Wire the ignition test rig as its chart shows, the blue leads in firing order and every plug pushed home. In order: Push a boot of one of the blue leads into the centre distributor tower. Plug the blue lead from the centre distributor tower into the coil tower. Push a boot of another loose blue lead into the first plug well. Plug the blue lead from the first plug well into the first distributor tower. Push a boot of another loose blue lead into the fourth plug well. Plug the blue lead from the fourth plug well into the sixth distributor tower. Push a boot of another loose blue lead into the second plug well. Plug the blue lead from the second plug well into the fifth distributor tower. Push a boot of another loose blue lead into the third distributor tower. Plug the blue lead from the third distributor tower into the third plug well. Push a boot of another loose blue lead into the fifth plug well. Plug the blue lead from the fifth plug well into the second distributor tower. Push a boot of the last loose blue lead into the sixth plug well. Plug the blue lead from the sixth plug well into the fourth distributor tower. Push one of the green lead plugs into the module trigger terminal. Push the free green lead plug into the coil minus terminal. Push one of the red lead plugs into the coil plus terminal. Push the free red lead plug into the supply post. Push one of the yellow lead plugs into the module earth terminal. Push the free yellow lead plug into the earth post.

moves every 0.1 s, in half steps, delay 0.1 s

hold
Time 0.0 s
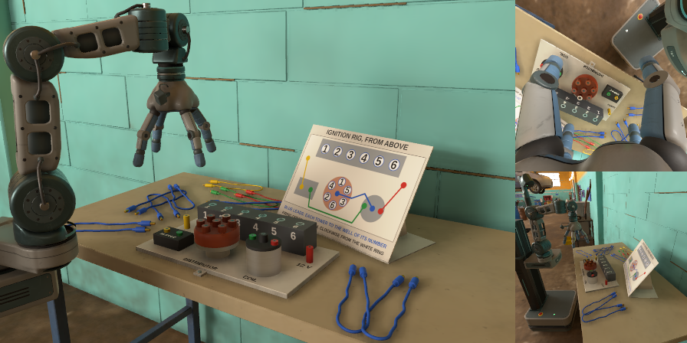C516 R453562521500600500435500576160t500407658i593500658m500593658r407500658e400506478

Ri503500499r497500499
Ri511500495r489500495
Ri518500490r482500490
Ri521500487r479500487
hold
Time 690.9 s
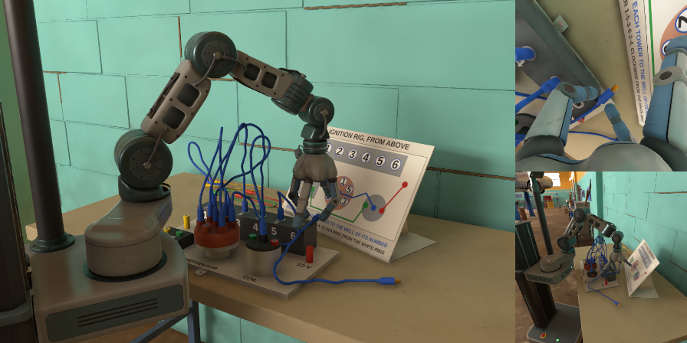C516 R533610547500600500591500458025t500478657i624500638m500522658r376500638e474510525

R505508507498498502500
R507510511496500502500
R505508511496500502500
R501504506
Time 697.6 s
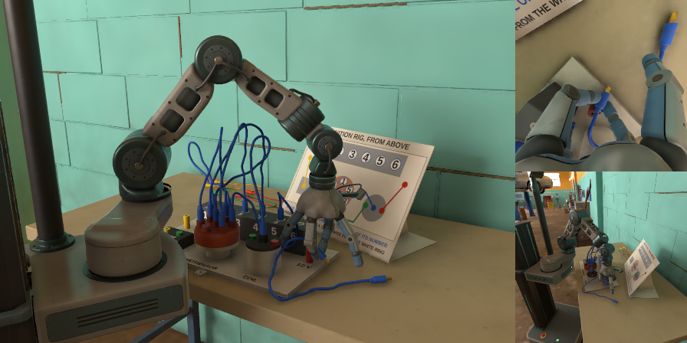C516 R533623520497600502448500415009t500487655i597500656m500514657r402500656e479512514

hold
hold
R502490500
R506474497500498500500
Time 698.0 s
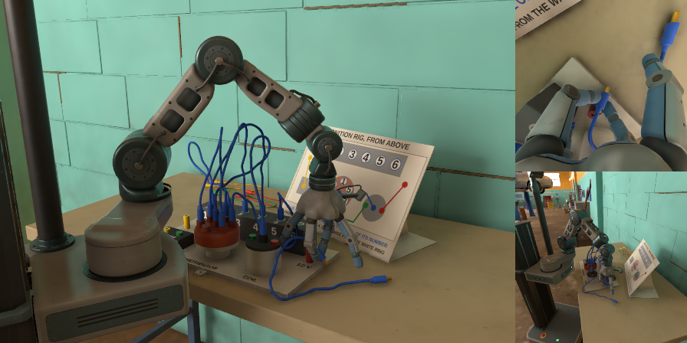C516 R533623520497600502448500415009t500486655i597500656m500514657r402500656e479512514

R510450497500494500500
R510428499502490502500
R509418507501480506500
R508420517499470510500
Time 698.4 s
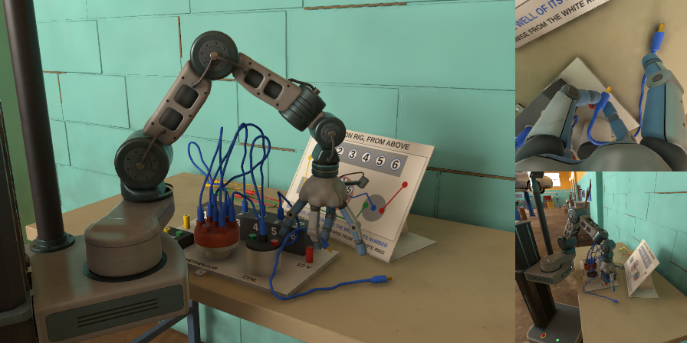C516 R534611520496600502453500412009t500487655i597500656m500515657r402500656e476508513

R507432533496448518500
R503446549497428526500
R502464561499418530500
R497478562500420534500
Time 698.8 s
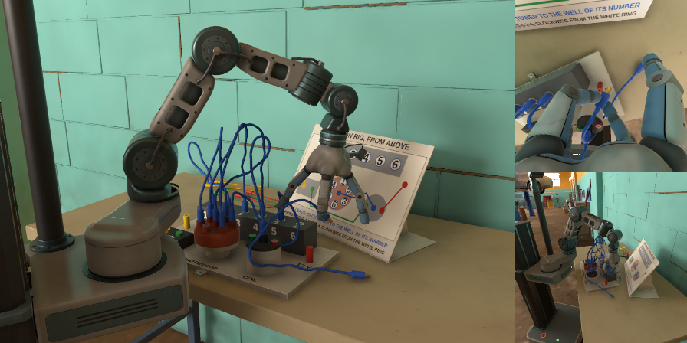C516 R535598528483598496494495400009t500487655i597500656m500514657r402500656e481509518

R491490549496438534500e555532546
R486500535495458532500
R481504530493468531500
R479504526490470533500
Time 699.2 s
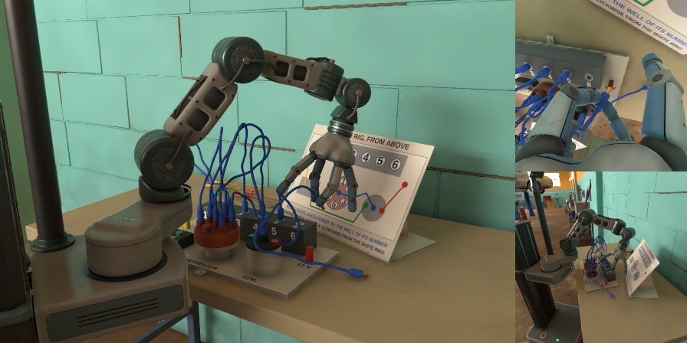C516 R532596537465592483536496407009t500487655i597500656m500514657r402500656e493514526

R473512523486472537500
R464518520482476540500
R465522510485484533500
R476526499
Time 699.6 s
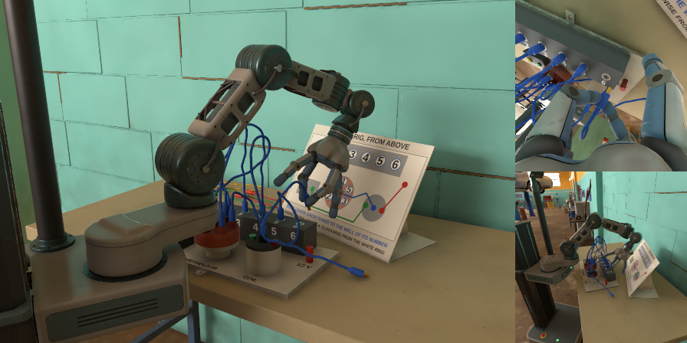C516 R526598541447577465554498416009t500487655i597500656m500514657r402500656e506521528

R486520495499500506500
R494508497
hold
hold
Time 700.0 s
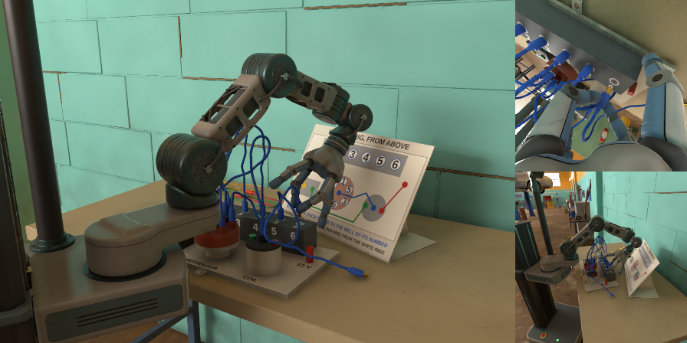C516 R523601540444574463555500416009t500487655i597500656m500514657r402500656e505522530

hold
hold
hold
hold
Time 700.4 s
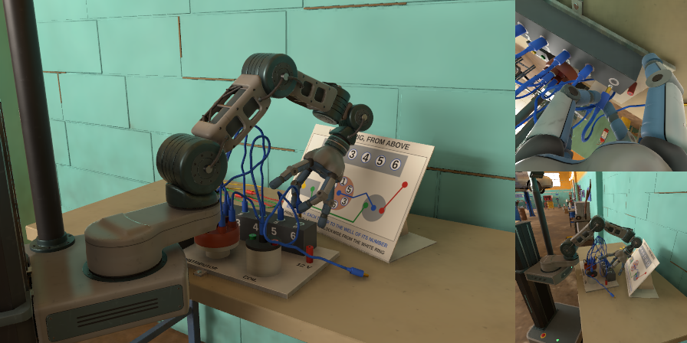C516 R523601541444574463555500416009t500487655i597500656m500514657r402500656e505522530

hold
hold
hold
hold
hold
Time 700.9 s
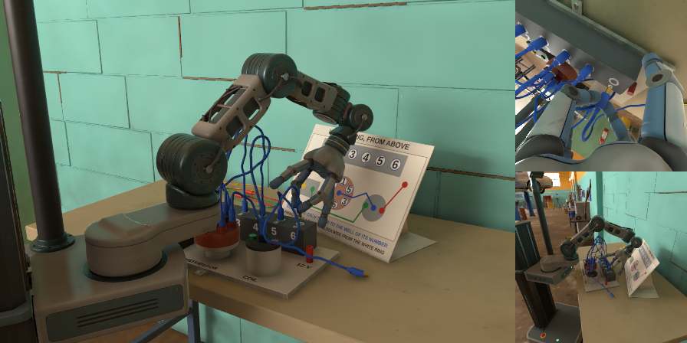C516 R523601541444574463555500416009t500487655i597500656m500514657r402500656e505522530

hold
hold
R498510500496498498500
R496520500494496495500
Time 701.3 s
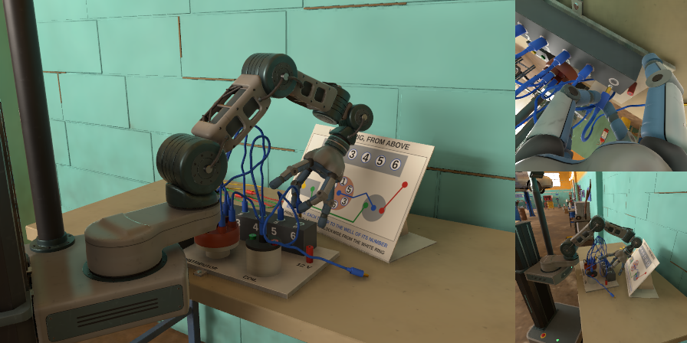C516 R523602541445574462555499417009t500487655i597500656m500514657r402500656e505522530

R498522500494496495500
R500518500
R502514500500500496500
R502510502503500494500e492492497
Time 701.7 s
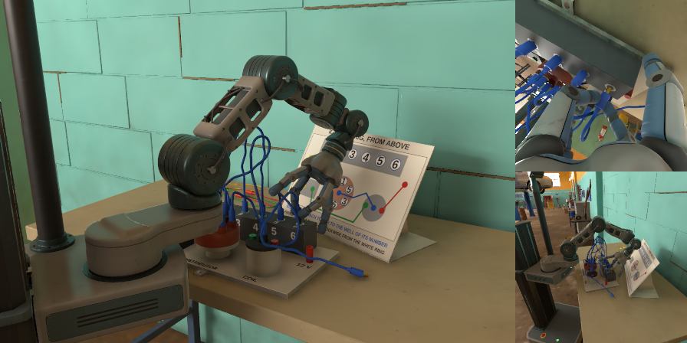C516 R523606540447575460556495417009t500487655i597500656m500514657r402500656e506523531

R504506504507500487500
R508502505512500483500
R506500505509498487500
hold
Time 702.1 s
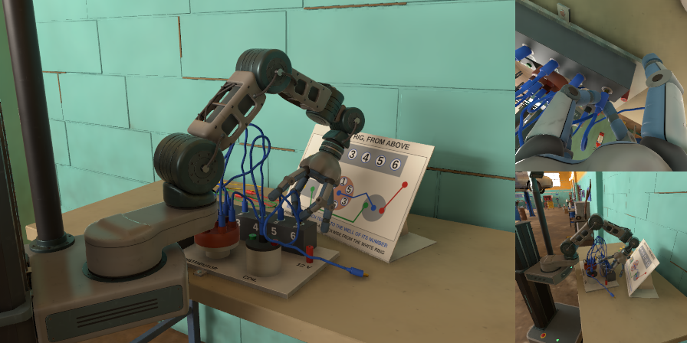C516 R523606541454581464556495417009t500487655i597500656m500514657r402500656e501519530

R504502502502500498500
hold
hold
hold
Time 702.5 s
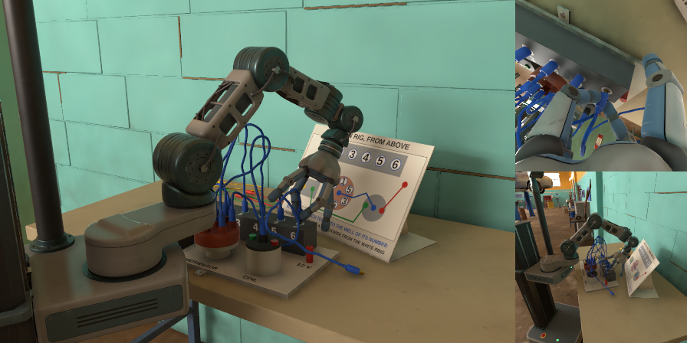C516 R524607541455582464556495417009t500487655i597500656m500514657r402500656e501519530

hold
hold
hold
R502508502t500517490m500470480
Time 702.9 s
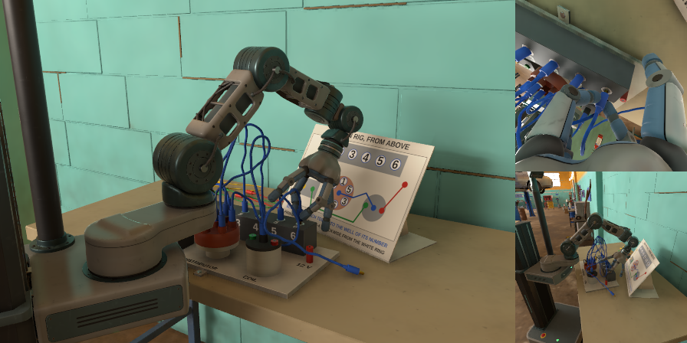C516 R524607541455582464556495417009t500487655i597500656m500514657r402500656e501519530

R502514502t500519489m500468478
R502518500m500468477
R504520502
R504524502
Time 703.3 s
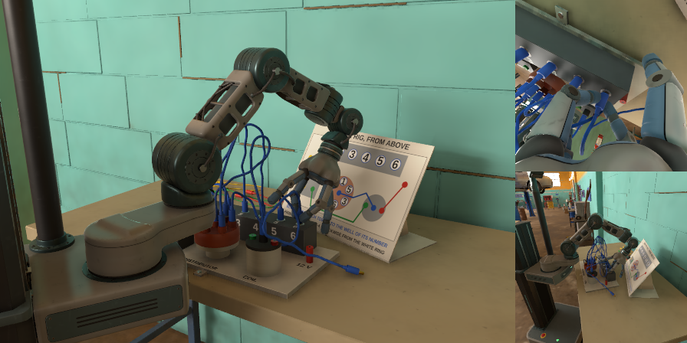C516 R523609541455582464556495417009t500487655i597500656m500514657r402500656e502520530

R502524502
hold
hold
hold
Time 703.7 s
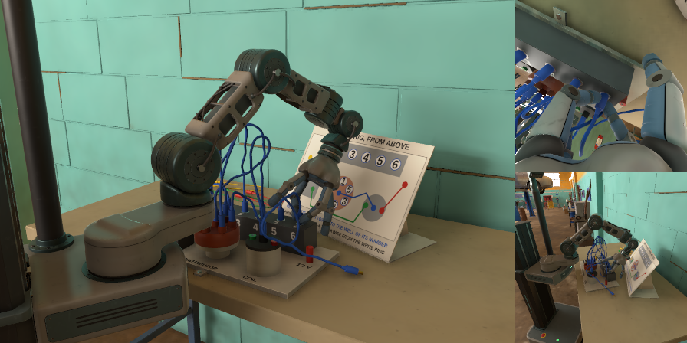C516 R523609541455582464556495417008t500487655i597500656m500515656r402500656e502520531

R502518500
hold
hold
hold
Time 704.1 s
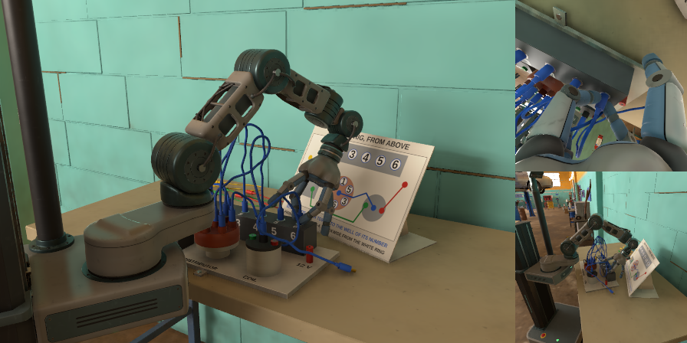C516 R523609541455582465556495417008t500487655i597500656m500514656r402500656e502520531

hold
hold
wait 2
R502508500
R502500500t500514492m500475484
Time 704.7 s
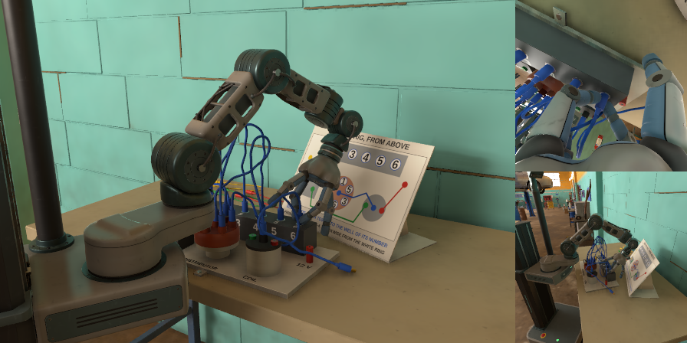C516 R523609541455582465556495417008t500487655i597500656m500514656r402500656e502520531

R502500500t500505498m500491496
Rt500499500m500501500
Rt500497500m500503500
Rm500503499
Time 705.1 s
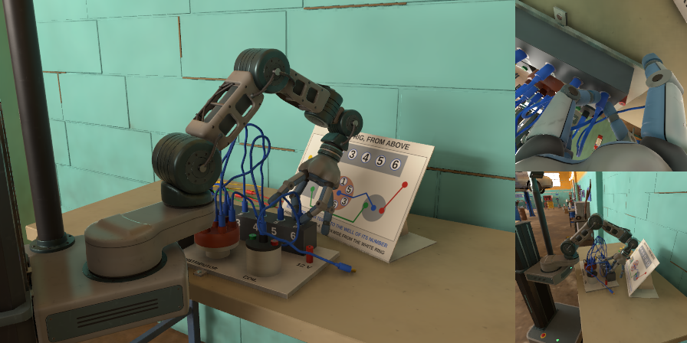C516 R524609541455582465556495417012t500485655i597500656m500516657r402500656e501520530

hold
Rt500499500i502500499m500502500r498500499
hold
R502498500
R506486505502500500500t500498501i512500494m500502500r487500493
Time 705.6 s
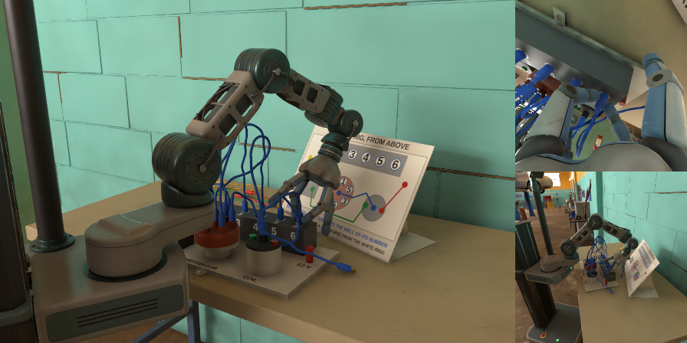C516 R524609541455582465556495417017t500483655i598500655m500519656r401500655e501519530

R511474507504500500500t500497502i515500492m500502501r485500491
R517464510506502499500t500496502i518500489m500502501r482500488
R523458510508502497500i514500490r486500490
R531446509511500491500i511500491r490500491
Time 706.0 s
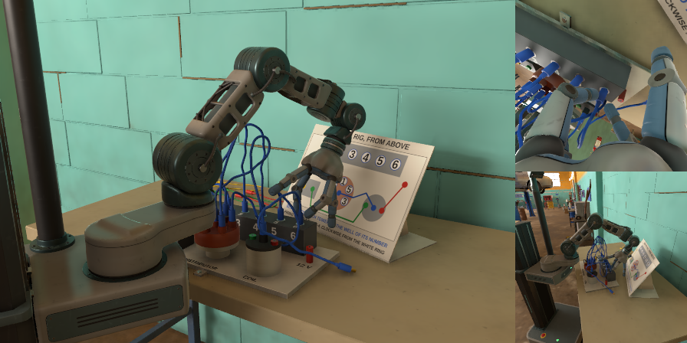C516 R527603543455584468556498417022t500480657i614500646m500521657r385500646e501518529

R540436504514500485500t500499500i508500493m500501500r493500494
R549432493516502480500
R556436482517504474500
R561452460519508468500
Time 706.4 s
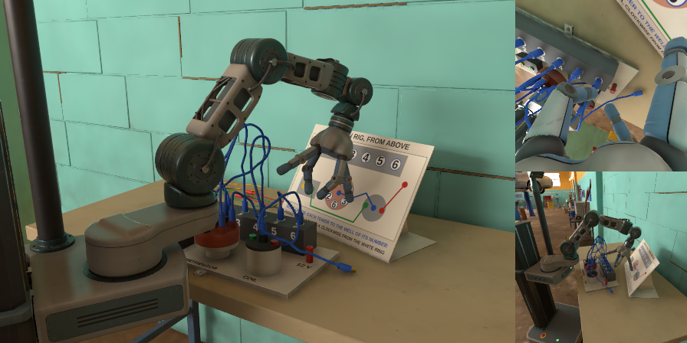C516 R534592544464590476555500417024t500479657i623500639m500522657r377500639e499513523

R561468440520512464500r499500499
R557478432520514464500
R553486431520512466500
R542492444515510473500e473476449
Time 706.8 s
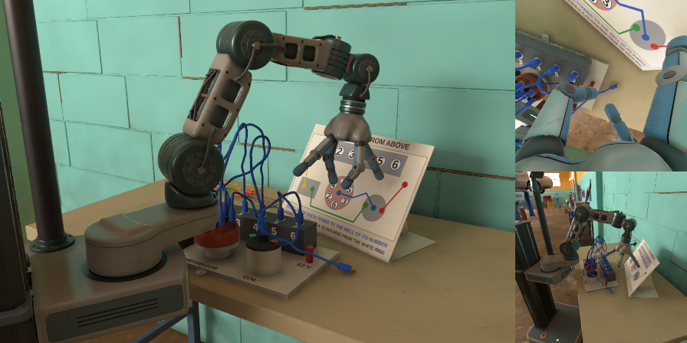C516 R548584533487599491548499412025t500478657i624500638m500522657r376500638e492504511

R528494465510508483500
R514496483
hold
R500500500500500500500
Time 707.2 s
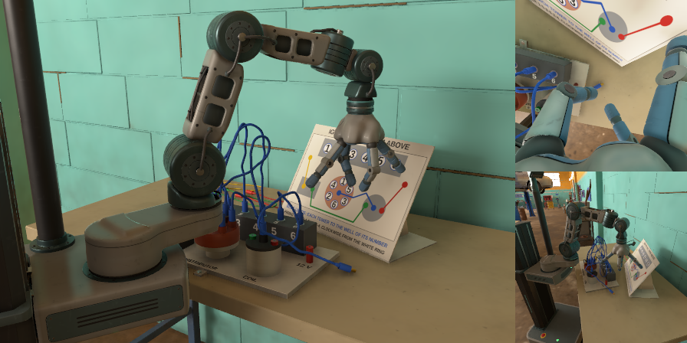C516 R555582525500600500543500410025t500478657i624500638m500522657r376500638e488501503

hold
hold
R497514492500508500500
R494528483500518502500
R491548471500532502500
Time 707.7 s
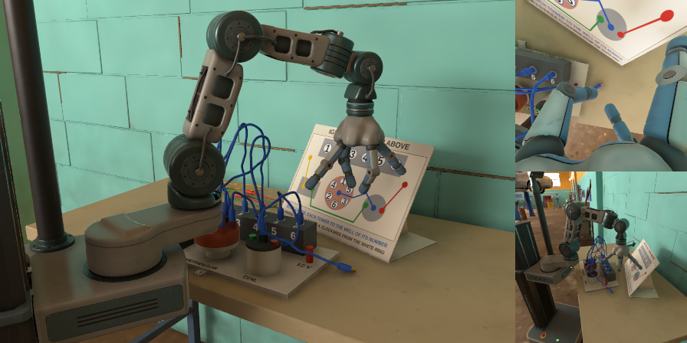C516 R554585523500600500538500407025t500478657i624500638m500522657r376500638e488501503

R488564463500542504500
R484574462500544504500
R483574468498540504500
R480572478498532504500
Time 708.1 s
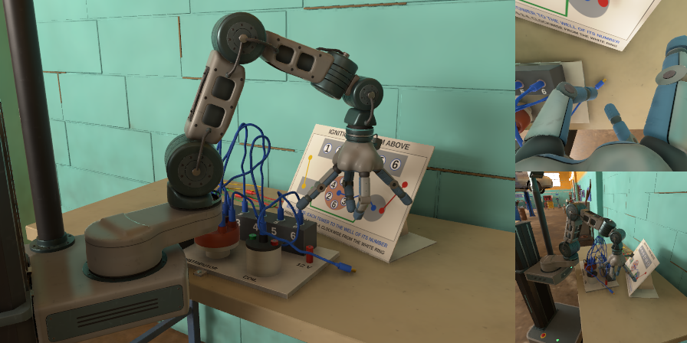C516 R551600516496600500508500400025t500478657i624500638m500522657r376500638e491502502

R479566486500526504500
R483552490500518502500
R487536493500512502500
R492520497
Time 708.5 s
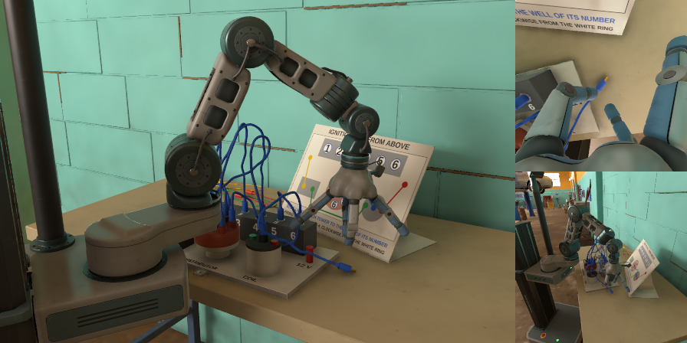C516 R548612514494600500493500400025t500478657i624500638m500522657r376500638e494504503

hold
hold
hold
hold
R500512500
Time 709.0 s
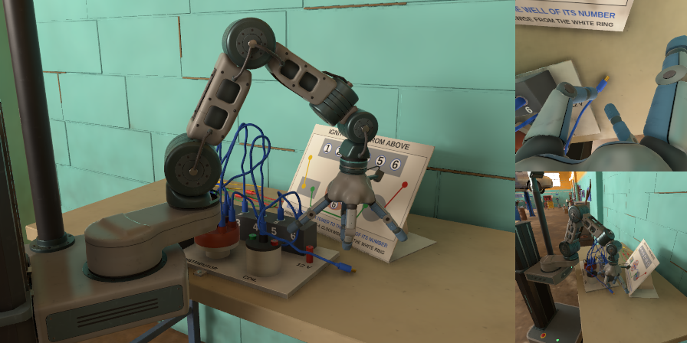C516 R547613513494600500492500400025t500478657i624500638m500522657r376500638e495504503

R498526500
R498544502500498500500
R498556502
R496552502500498498500
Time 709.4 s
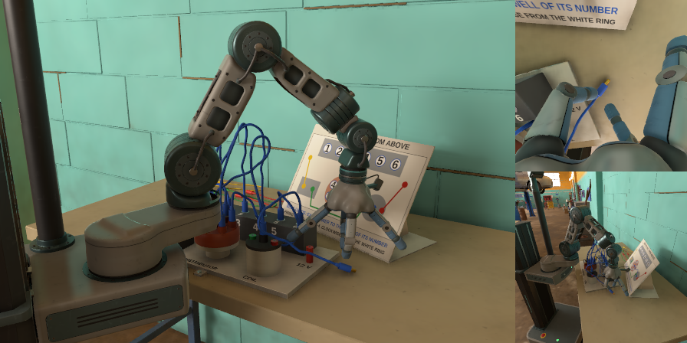C516 R547621514494600500493500400025t500478657i624500638m500522657r376500638e499507504

R498540500
R498528500
R500522500
R500512500
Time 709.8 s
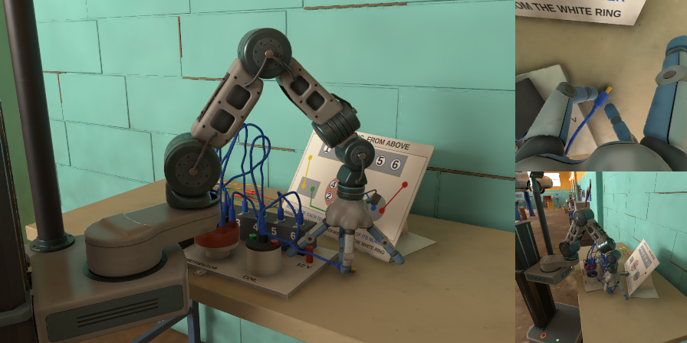C516 R547628514494600500493500400025t500478657i624500638m500522657r376500638e503510505

hold
hold
R500500500
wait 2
R502498500
R502496502t500504500m500495500
hold
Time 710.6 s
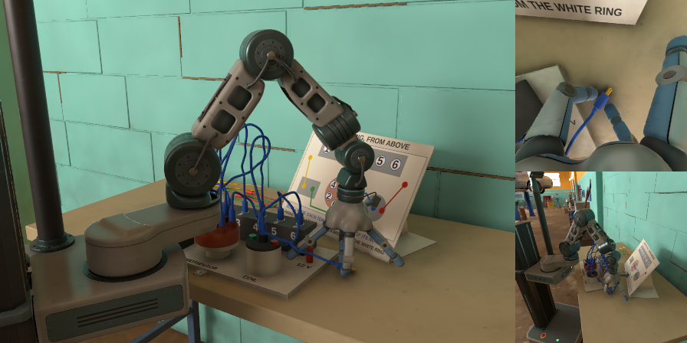C516 R547629514495600500493500400025t500479657i624500638m500522657r376500638e503510505

Rt500504500m500495500
Rt500504500m500495500
Rt500504500m500495500
Rt500502500m500495500
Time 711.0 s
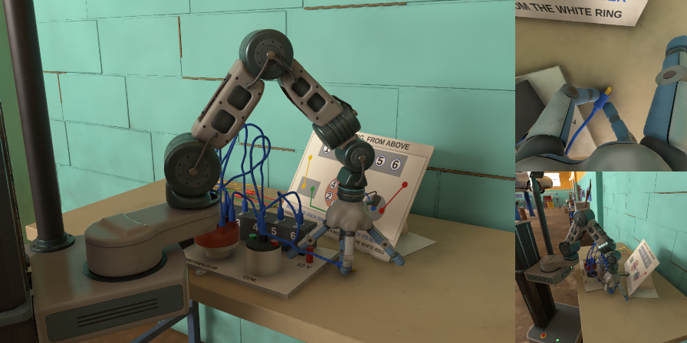C516 R547628514495600500494500400014t500483657i624500638m500517658r376500638e503510505

Rt500503498i499500501m500494497r501500501
Rt500508495i494500505m500487492r504500503
R500498500t500512493i493500506m500482488r507500506
R500488500i493500506m500483490
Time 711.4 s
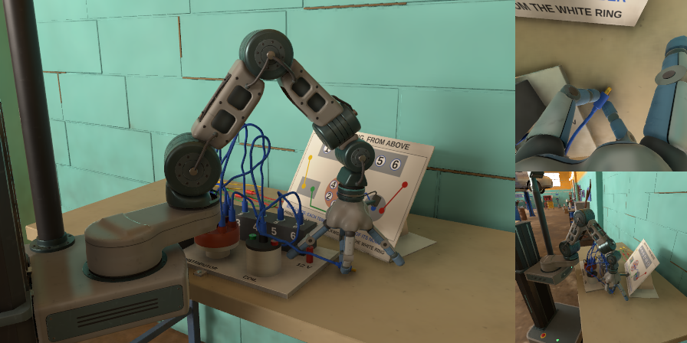C516 R547628514495600500494500400011t500484657i621500641m500514657r378500640e503510505

R500476500i493500505r507500505
R494460501500506500500i493500505r507500505
R485448505500514500500i493500505r507500505
R473448509500526500500i493500505r507500505
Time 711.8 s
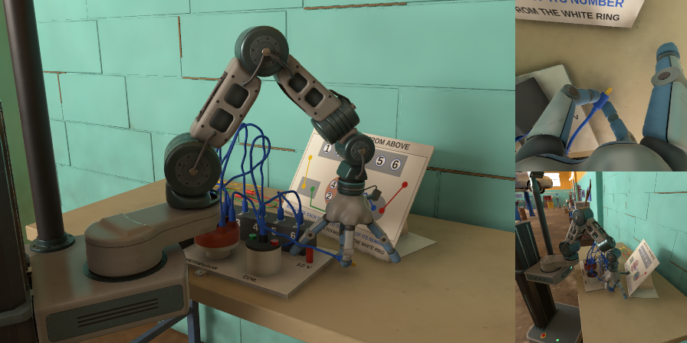C516 R546622514495600501490500400010t500484657i613500647m500514656r386500646e497506504

R463456512500536500500i493500505r507500505
R456472517498544500500i493500504r507500504
R452490521498548500500i494500503r507500504
R458504520498540500500i496500502r506500504
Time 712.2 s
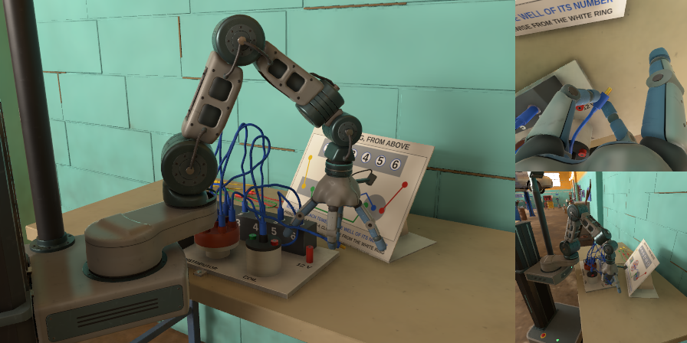C516 R538614518496600502463500407010t500484657i605500652m500514656r394500652e486502506

R468510515500526500500i495500502r507500503
R483508506500512500500i495500502r504500502
R494504501500504500500
R500500500r502500501
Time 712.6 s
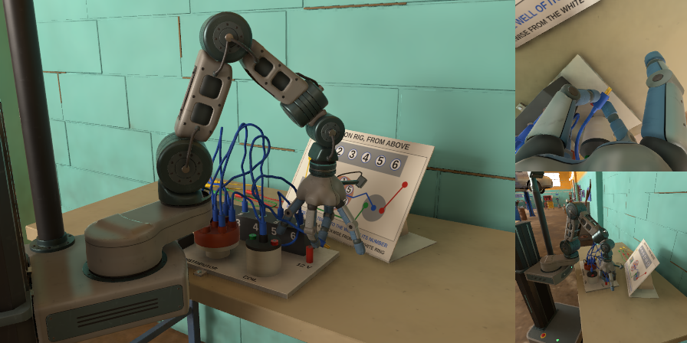C516 R532616520497600502448500414010t500484657i599500655m500514656r401500655e483501507

hold
hold
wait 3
R500508500t500513493m500480489
R500516500500500498500t500518490m500474483
